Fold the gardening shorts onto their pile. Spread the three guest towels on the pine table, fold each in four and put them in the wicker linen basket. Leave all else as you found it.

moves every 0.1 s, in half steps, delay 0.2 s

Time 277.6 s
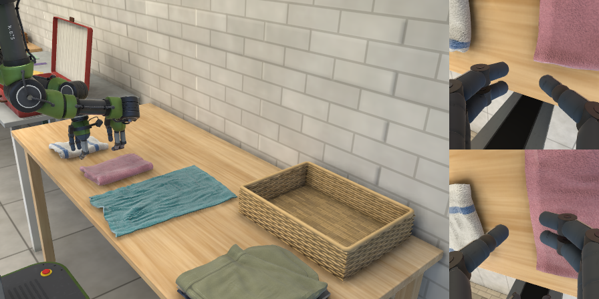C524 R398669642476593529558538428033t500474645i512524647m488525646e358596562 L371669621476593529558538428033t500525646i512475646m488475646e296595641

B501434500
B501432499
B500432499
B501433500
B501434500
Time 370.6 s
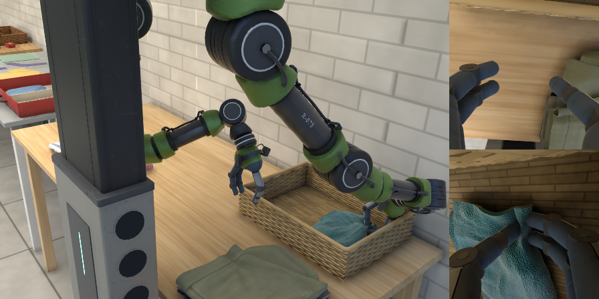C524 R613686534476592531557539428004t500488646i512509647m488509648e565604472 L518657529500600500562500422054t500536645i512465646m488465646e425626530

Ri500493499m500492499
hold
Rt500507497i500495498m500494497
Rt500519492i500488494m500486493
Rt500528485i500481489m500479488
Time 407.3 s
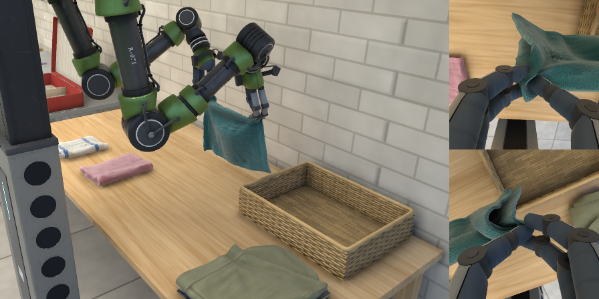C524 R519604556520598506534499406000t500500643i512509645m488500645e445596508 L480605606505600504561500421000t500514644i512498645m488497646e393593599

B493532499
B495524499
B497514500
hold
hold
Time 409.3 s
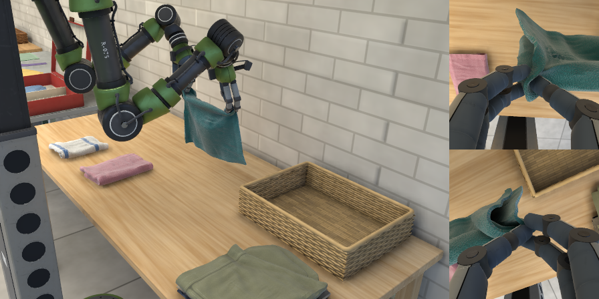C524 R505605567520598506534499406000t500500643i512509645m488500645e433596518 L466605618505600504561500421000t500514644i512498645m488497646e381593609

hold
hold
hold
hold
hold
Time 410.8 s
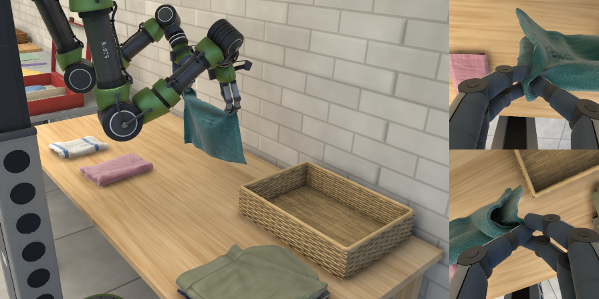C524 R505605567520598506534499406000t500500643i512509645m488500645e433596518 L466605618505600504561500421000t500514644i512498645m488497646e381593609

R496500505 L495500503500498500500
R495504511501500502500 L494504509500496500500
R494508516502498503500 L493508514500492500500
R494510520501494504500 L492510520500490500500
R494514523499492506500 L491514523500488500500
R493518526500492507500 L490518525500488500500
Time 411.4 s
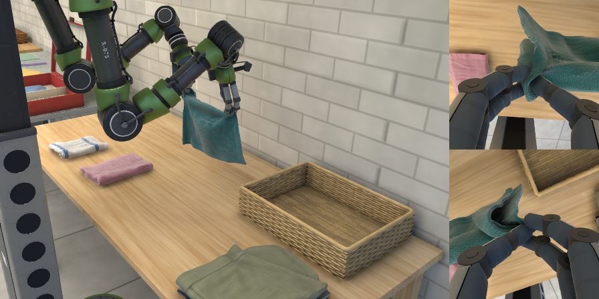C524 R505606569518598507535500406000t500500643i512509645m488500645e433596519 L466606620505600504564500423000t500514644i512498645m488497646e380593609

R492522532498492508500 L490522528500486500500
R493524533498492508500 L489524531501484497500
R491528534498492508500 L489528531501482497500
R490532533500494507500 L488532532499482498500
R490536533499496506500 L489534531500484500500
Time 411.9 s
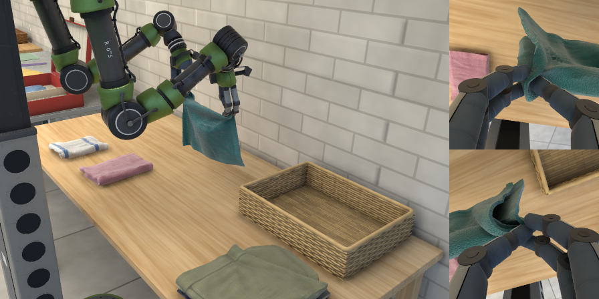C524 R503612576512599507541501409000t500500643i512509645m488500645e436595521 L464612626505600504572499430000t500514644i512499645m488497646e376594609

R492536532501500504500 L489536531500484500500
R492540532 L491538530500482500500
R491542530501502504500 L491542530499482498500
R491544530501502502500 L491542530501484497500
R491544527501504502500 L493546529501486497500
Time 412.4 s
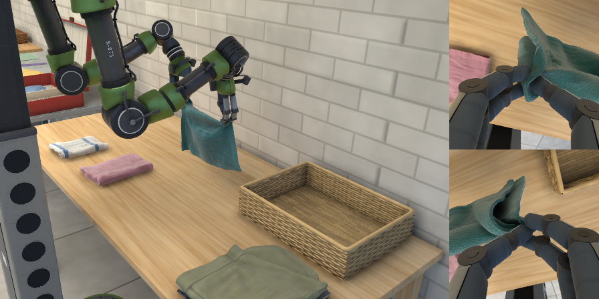C524 R502620583508599506541502409000t500500643i512509645m488500645e435595521 L462620632504600504580499440000t500514644i512499645m488497646e372595608

R493544522502506499500 L493546522502488499500
R494546513502506499500 L494546516502488499500
R493546504502506499500 L492544505
R489546495 L489544498
R484544487 L484544487500498500500
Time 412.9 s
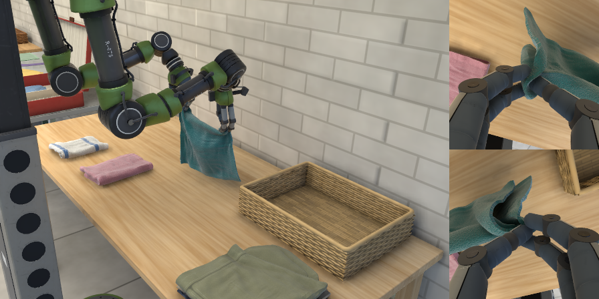C524 R501630587508599507538503408000t500500643i512509645m488500645e434595521 L461629637505600505585498447000t500513644i512499645m488498646e369595608

R478542481500502500500 L478544481
R475542476 L475544476
R473540477 L472542475
R472540475 L473540477
R474538474 L473538477500502500500
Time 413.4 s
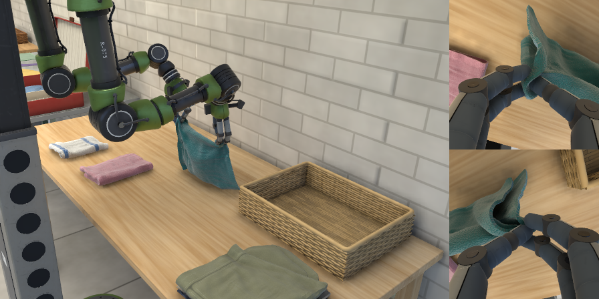C524 R497640584508599507537503407000t500500643i512509645m488500645e427596517 L457641633505600505585498448000t500513644i512499645m488498646e362596604

R474538474 L474536474
R474536474500498500500 L472536473500504500500
R472536473 L471536471
R471534471499496498500 L471536471500504500500
R470534469 L471534471500504500500
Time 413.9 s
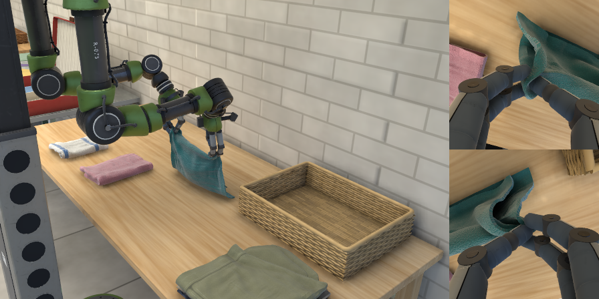C524 R492649579508599507537503407000t500500643i512509645m488500645e421596512 L452649628505600505584498446000t500513644i512499645m488498646e355596601

R470534469 L471534471500506500500
R470534469500498500500 L470532469500506500500
R470534469500496500500 L470532469500506500500
R472532468 L470532469500506500500
R469532468500496500500 L469532470502506499500
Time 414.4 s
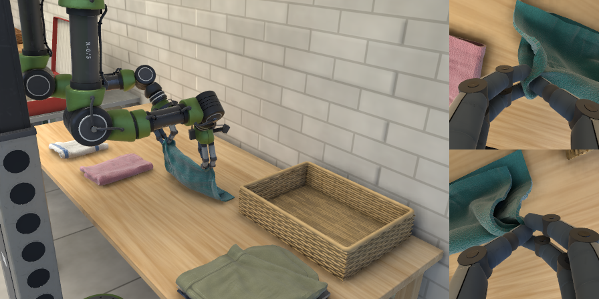C524 R486656573508599507539503408000t500500643i512509645m488500645e415596509 L447656623505600504582499443000t500513644i512499645m488498646e350596599

R469530468 L468532469500506500500
R468530469500496500500 L468532469500506500500
R470530469 L469530468500508500500
R470530469499496498500 L469530468500508500500
R469530468497496499500 L469530468500508500500
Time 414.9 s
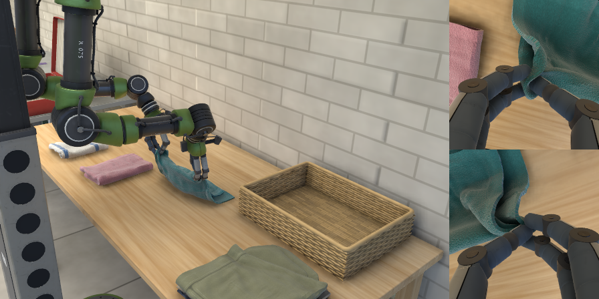C524 R479664566508599507542503409000t500500643i512509645m488500645e407594506 L440664616505600505579499439000t500513644i512499645m488498646e342595597

R466530467498496501500 L468528469500506500500
R468528466498496501500 L468528469498508501500
R469526468498496501500 L468526469498508501500
R468526469498496501500 L466528467499508503500
R468528469498496501500 L466528467499508503500
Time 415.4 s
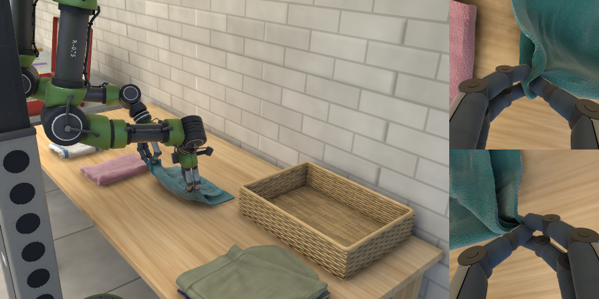C524 R473671559507600506544502410000t500500643i512509645m488500645e402593504 L434671609505600504576499435000t500513644i512499645m488498646e337594597

R466528467497496502500 L468528469499510503500
R466528467497496502500 L468528469497510502500
R470526469497496502500 L469526470497510502500
R471526471497496502500 L471526471498510504500
R474524474497494502500 L474524474498510504500
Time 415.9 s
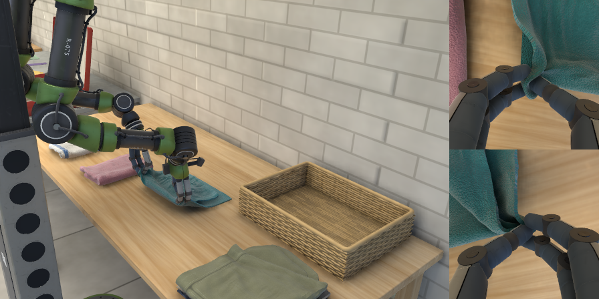C524 R466677553506600505547501412000t500500643i512509645m488500645e397591503 L427677602503600503571500430000t500513644i512498645m488498646e333593597

R476522478 L476522478498508504500
R480518480498496504500 L478518481498508504500
R482516483498496504500 L480516484
R486514485 L484512487498506501500
R488510489498498501500 L488510489498506501500
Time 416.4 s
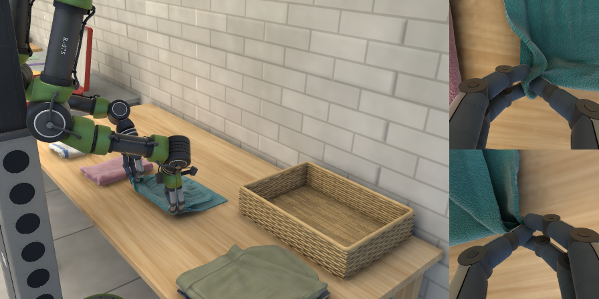C524 R461682548504600503550501413000t500500643i512509645m488500645e394591503 L422682598501600501567500426000t500513644i512498645m488498646e331593598

R492506491498498501500 L492506491498504501500
hold
hold
hold
hold
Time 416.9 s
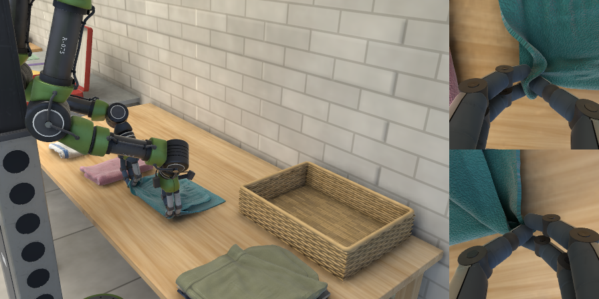C524 R460684546503600502551501414000t500500643i512509645m488500645e394591504 L420684596500600500565500424000t500513644i512498645m488498646e331593598

hold
R500498500
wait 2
R501500497511504510500 L498498501494500494500
R502500496522508519500 L495500503486500490500
R504502495531510525500 L493502504480500484500
R506502494533510529500 L496502505477502484500
R506502494533510529500 L496502505479502483500
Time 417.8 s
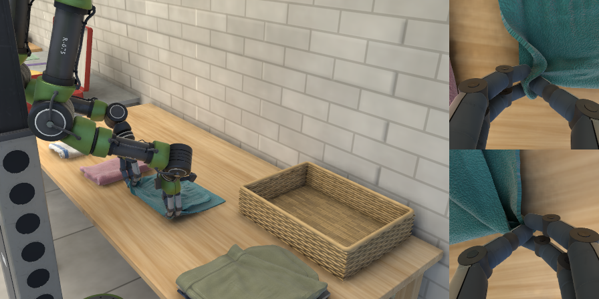C524 R460684546496599510548510413000t500501643i512509645m488500645e395591506 L420684596503600496565494424000t500513644i512499645m488498646e330592597

R506500494530510528500 L498502504479500483500
R502500496520508520500 L497500502
R501498497
hold
hold
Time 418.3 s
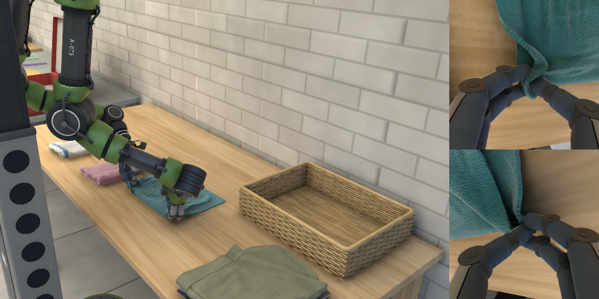C524 R460685546480593531538537415000t500501643i512508645m488500645e405594515 L420685597515597482563477426000t500513644i512499645m488498646e331592591

hold
R499498496503500501500t500516489i500485493m500486492 L497498502498500497500t500479489i500514492m500515491
R502496492504500502500t500501497i500496497m500501497 L495498503495500496500t500491496i500500498m500501497
R504496488505500504500t500482502i500510501m500514501 L492496505495500496500t500505500i500484501m500485500
R504496488505500504500t500481503i500515502m500521502 L490496507495500496500t500511502i500479502m500480501
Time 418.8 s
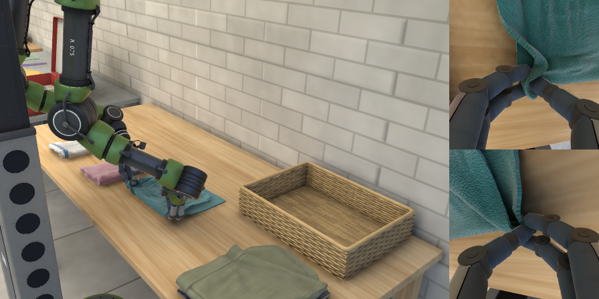C524 R460685545479592532537538415000t500500642i512508645m488501645e405594515 L419685597516597480563475427000t500513644i512498645m488497646e331592590

R504496488505498504500t500475503i500517502m500518502 L490496507495500496500t500513502i500479501m500479501
R501496487505498504500t500485502i500510501m500513501 L490498507495500496500t500509502i500488501m500488501
R501496487505498504500t500493501i500503500 L490498507495500496500t500503500i500496500m500496500
R504494488t500499500 L490494507
R504482492498498497500t500501500 L491482504500502500500t500499500
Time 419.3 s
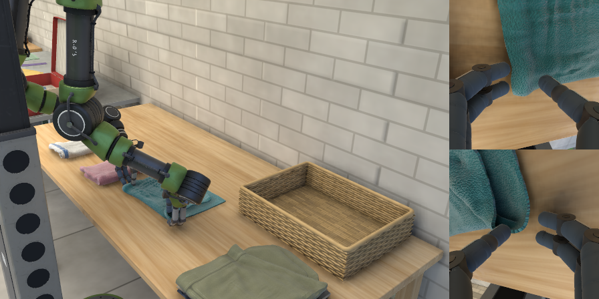C524 R461685543476591535537542417030t500475645i512524647m488521646e408595516 L418685598518596477562471428032t500525645i512476646m488476646e331592588

R506468494492496491500 L489468502504502502500
R503458498488494486500 L491458501508502504500
R504454499486492485500 L491454501509502506500
R504452499486492485500 L491452501510504508500
R507452500486492485500 L491452501510504508500
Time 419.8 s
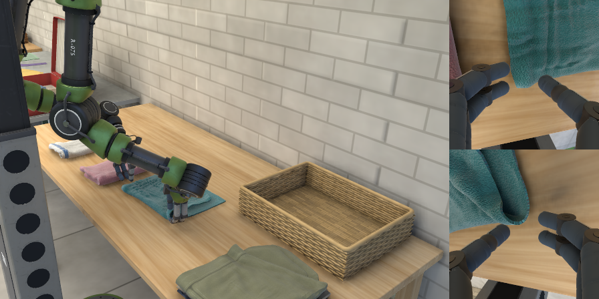C524 R462680542480593531541537417030t500476646i512523647m488523646e406594516 L416680599517596478562472426031t500524645i512476646m488477646e329591586

R507452500486492485500 L491454501510504508500
R506456501486492485500 L491456501509502506500
R504468499491494489500 L493468500
R502482499 L496482501504500502500
hold
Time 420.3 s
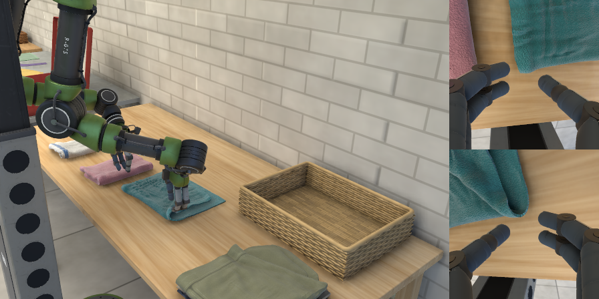C524 R464670541489597519550522416030t500476646i512523647m488523646e397592514 L414670600512598485561481423030t500524645i512476646m488477646e323589586

hold
hold
hold
hold
hold
L502498499
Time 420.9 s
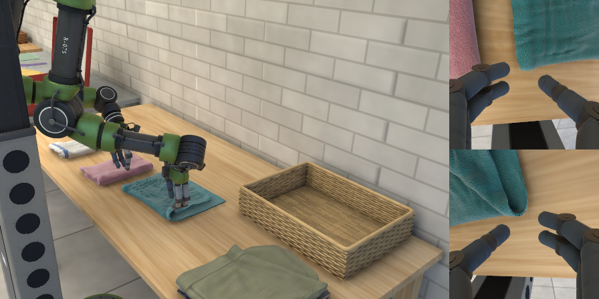C524 R464669541490598519550522416030t500476646i512523647m488523646e397592514 L414670600511598486562482423030t500524645i512476646m488477646e323589586

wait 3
R504498507499498498500
R511498517497498499500
R519500528496496498500
R525500538494494499500
R530502545494492499500
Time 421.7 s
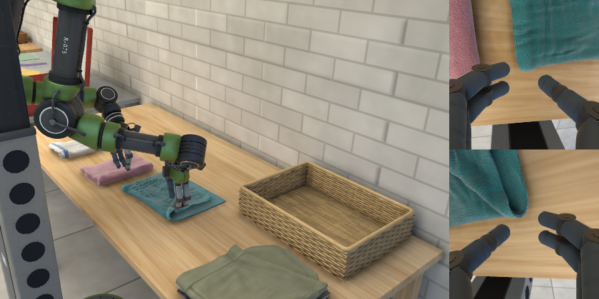C524 R465670543490598518551521416030t500476646i512523647m488523646e399593512 L414670600511598486562482423030t500524645i512476646m488477646e323589586

R535504549493492497500
R534506552495494496500
R535508554495494496500
R534510552495496496500
R532510553495496496500
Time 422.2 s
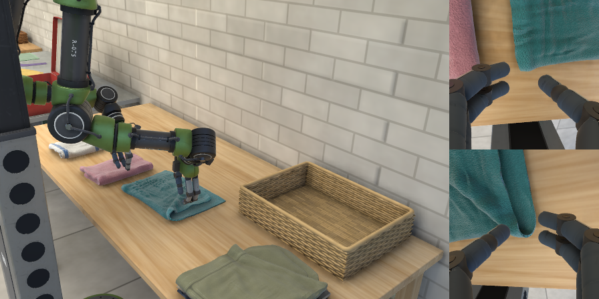C524 R472671552491599513555516418030t500476646i512523647m488523646e408595510 L414670600511598486562482423030t500524645i512476646m488477646e323589586

R531512551495496496500
R531516551498494497500
R531520551498494497500
R530522550498494497500
R526522547498496497500
